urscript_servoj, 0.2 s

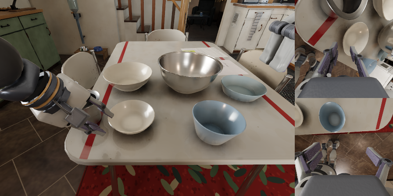R joints 169 45 73 92 127 110 -132, 377 -240 267, 0 0 -100, 0 -100 0, 120. L joints 149 59 71 133 -90 -60 128, 409 137 94, 40 -32 -86, 67 -53 52, 36. Torso joints 353. Camera 165 5 360, 79 4 -61, 6 -100 0
servoj([2.9446, 0.7875, 1.2667, 1.6008, 2.2242, 1.9167, -2.3113]) # right
rq_move(0) # right
servoj([2.5986, 1.0264, 1.2325, 2.3252, -1.5752, -1.0476, 2.2377]) # left
rq_move(179) # left
set_torso([0.353])

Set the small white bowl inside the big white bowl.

servoj([2.5887, 1.0177, 1.2268, 2.3205, -1.5863, -1.0395, 2.2423]) # left
